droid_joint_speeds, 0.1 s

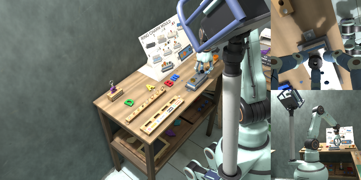R joints 27 10 114 7 46 -169, 359 -190 62, 0 -1 -100, -73 68 0, 29, tips 0 -22 147, 19 11 147, -20 11 147. Torso joints 143. Base. Camera -285 719 923, 62 -40 -68, -61 -79 -9

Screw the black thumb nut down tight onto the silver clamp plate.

[0.00, 0.00, 0.00, 0.00, 0.00, 0.07, 0.81, 0.000, 0.024, 0.000, -0.021, -0.016, -0.001, 0.024, -0.015, 0.000, 0.000, 0.000, 0.000, 0.00]
